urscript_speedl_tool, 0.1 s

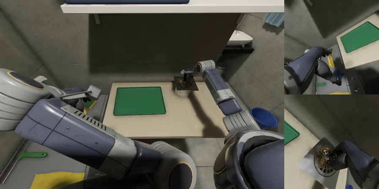R 319 537 605, 10 99 4, -10 -3 99, 3, tips 16 35 124, 16 60 125, 7 45 62, -10 43 56, -22 42 51. L -198 331 214, 0 100 0, 22 0 -98, 96, tips 15 12 123, 21 -106 124, 4 -106 125, -13 -107 122, -28 -104 102. Base. Camera 658, 0 75 67, 100 0 0

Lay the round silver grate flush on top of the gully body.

speedl(in_tool([0.000, 0.000, 0.000, 0.00, 0.00, 0.00]), a=5) # right
rq_move(254) # right
set_thumb([-0.018, -0.080, 0.026]) # right
set_index([-0.011, 0.074, 0.029]) # right
set_middle([0.000, 0.000, 0.000]) # right
set_ring([0.000, 0.000, 0.000]) # right
set_little([0.000, 0.000, 0.000]) # right
speedl(in_tool([0.000, 0.000, 0.000, 0.00, 0.00, 0.00]), a=5) # left
rq_move(0) # left
set_thumb([0.000, 0.000, 0.000]) # left
set_index([0.000, 0.000, 0.000]) # left
set_middle([0.000, 0.000, 0.000]) # left
set_ring([0.000, 0.000, 0.000]) # left
set_little([0.000, 0.000, 0.000]) # left
set_base([0.000, 0.000, 0.00])
